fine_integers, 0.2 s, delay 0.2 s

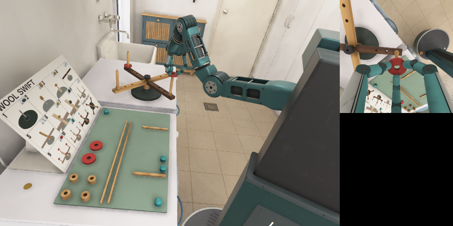R 248 560 222, 0 0 -100, -68 -73 0, 33, tips 0 -22 151, 23 13 152, -22 13 152. Base. Camera -579 186 621, 74 32 -58, 47 -87 12
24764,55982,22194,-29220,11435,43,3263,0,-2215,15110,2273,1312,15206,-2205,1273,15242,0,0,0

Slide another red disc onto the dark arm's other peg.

24778,55978,19510,-29210,11444,36,1811,0,-1805,14932,1473,813,14890,-1206,674,14836,-1,0,3
